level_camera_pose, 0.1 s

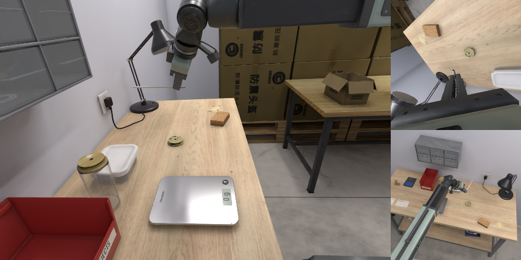R -71 183 671, -27 78 57, -23 52 -82, 5. Camera 439, -3 47 88, 100 6 0
R482546418473578557477552418005

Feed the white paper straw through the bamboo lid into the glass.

R478543415467574559507564424007
